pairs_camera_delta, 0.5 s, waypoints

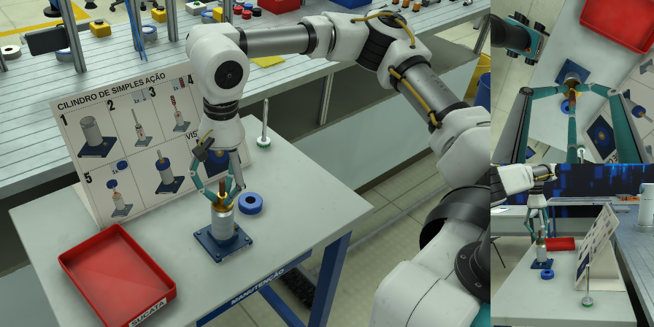R -46 66 868, -2 77 64, -60 -53 60, 16, tips 0 -15 198, 12 7 199, -13 7 199. Camera 742, 2 -77 -64

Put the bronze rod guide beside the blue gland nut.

position x=+5 y=-68 z=-56 grip=-15 thumb thumb_x=+0 thumb_y=+11 thumb_z=-3 index index_x=-15 index_y=-8 index_z=-6 middle middle_x=+16 middle_y=-9 middle_z=-7
